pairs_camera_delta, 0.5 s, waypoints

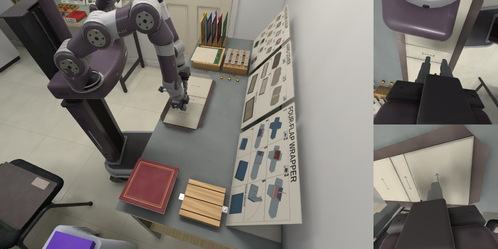R -17 -85 999, 20 42 89, -26 90 -36, 0. L -24 -193 1015, 11 63 77, -95 -16 26, 28. Base. Camera 1604, -3 -61 -79

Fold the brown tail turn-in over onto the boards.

R: position x=+2 y=+19 z=+28 rotation rx=-0.1 ry=+0.7 rz=+0.1 | L: position x=-65 y=-13 z=+68 rotation rx=+0.6 ry=-1.6 rz=+1.3 grip=-28 | base forward=+0 left=+0 turn_left=+0.0
